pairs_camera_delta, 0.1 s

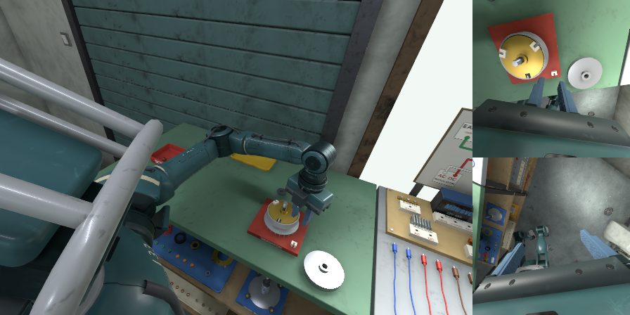R 193 334 82, -4 81 58, 17 58 -80, 110. L 183 169 639, -4 81 58, 61 48 -63, 27. Base. Camera 633, 4 -81 -58

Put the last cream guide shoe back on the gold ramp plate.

R: position x=+0 y=+0 z=+0 | L: position x=-3 y=+24 z=+4 rotation rx=+0.1 ry=-7.4 rz=-5.1 | base forward=+0 left=+0 turn_left=+0.0
